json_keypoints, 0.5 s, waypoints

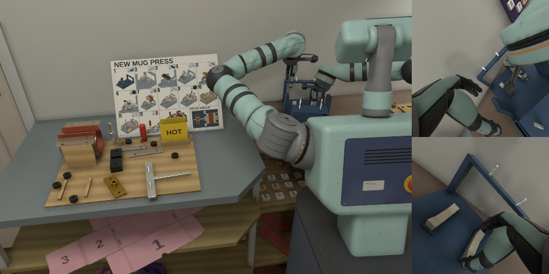R 662 -52 27, 0 2 -100, 98 -20 0, 54, tips 13 3 105, 18 70 105, 3 71 105. L 590 82 175, 0 0 -100, -98 20 0, 68, tips 13 1 105, 18 -79 105, 4 -80 106. Base. Camera -581 439 688, 84 -1 -54, -4 -100 -3
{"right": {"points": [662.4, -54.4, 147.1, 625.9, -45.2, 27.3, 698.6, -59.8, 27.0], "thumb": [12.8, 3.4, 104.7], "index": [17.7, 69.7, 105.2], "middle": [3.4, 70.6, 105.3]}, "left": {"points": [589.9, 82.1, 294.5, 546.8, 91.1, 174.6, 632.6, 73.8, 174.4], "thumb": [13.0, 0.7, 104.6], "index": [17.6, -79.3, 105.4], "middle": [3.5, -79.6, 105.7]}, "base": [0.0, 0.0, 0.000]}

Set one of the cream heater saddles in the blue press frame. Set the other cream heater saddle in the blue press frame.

{"right": {"points": [662.6, -55.4, 147.3, 623.4, -44.7, 27.7, 701.0, -60.3, 27.1], "thumb": [12.9, 0.3, 104.5], "index": [17.8, 72.5, 105.2], "middle": [3.4, 73.5, 105.4]}, "left": {"points": [589.0, 82.9, 294.7, 545.9, 91.9, 174.8, 631.8, 74.6, 174.6], "thumb": [13.1, 0.8, 104.6], "index": [17.5, -79.6, 105.4], "middle": [3.6, -79.7, 105.7]}, "base": [0.2, -0.2, 0.000]}
